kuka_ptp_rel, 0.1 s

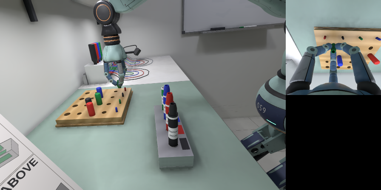R joints 7 43 62 2 65 -67, 609 -71 79, 0 0 -100, 50 87 0, 11, tips 0 -13 147, 12 7 147, -12 7 147. Torso joints 202. Base. Camera 475 514 277, 6 -91 -41, -100 -3 -9

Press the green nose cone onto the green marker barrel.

PTP_REL {A1 -1.29, A2 -3.13, A3 4.54, A4 -0.23, A5 -1.44, A6 1.35}
GRIP(0.0)
SET_index({index_x -1.5, index_y -0.8, index_z -1.5})
SET_middle({middle_x 1.8, middle_y 0.0, middle_z -1.2})
